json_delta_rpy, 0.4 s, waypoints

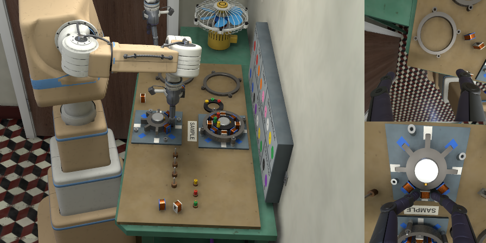R 329 -96 885, -2 0 -100, 28 96 0, 23, tips 0 -20 145, 0 19 146. L 336 271 987, 0 0 -100, 0 -100 0, 126, tips 0 75 146, 0 -74 147. Base. Camera -10 -1384 2049, 21 72 -66, 97 -26 3

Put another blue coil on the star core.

{"right": {"position": {"x": -0.1, "y": -0.6, "z": 11.7}, "grip": 0.22, "thumb": {"thumb_x": 0.0, "thumb_y": -1.9, "thumb_z": 0.0}, "index": {"index_x": 0.0, "index_y": 3.0, "index_z": 0.5}}, "left": {"rotation": {"roll": 0.1, "pitch": 0.0, "yaw": 0.0}}}
